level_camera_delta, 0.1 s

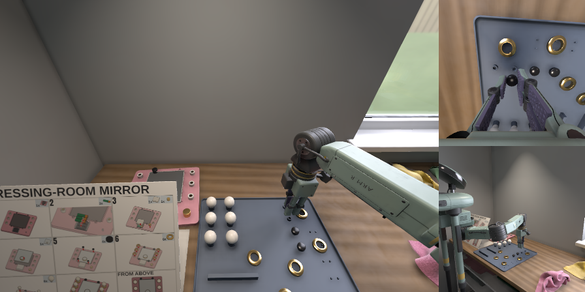R 228 481 358, 0 100 0, 7 0 -100, 21. Base. Camera 550, 0 56 83, 100 0 0

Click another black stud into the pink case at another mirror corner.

R456474526500501500489 B500500500
